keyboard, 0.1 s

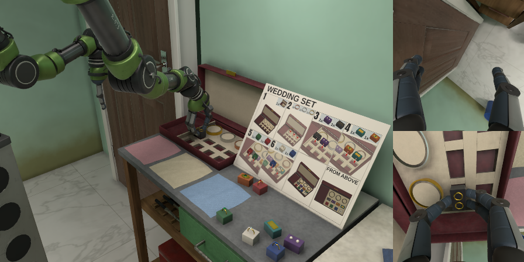R -12 668 1252, 0 100 0, -79 0 -62, 23, tips 0 -20 146, 12 20 146, -12 20 146. L -363 559 1396, 24 88 41, -44 48 -76, 126, tips 0 75 145, 12 -74 147, -12 -74 147. Camera 1514, -2 47 88, 100 4 0

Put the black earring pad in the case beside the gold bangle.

R> f2 s1 x15
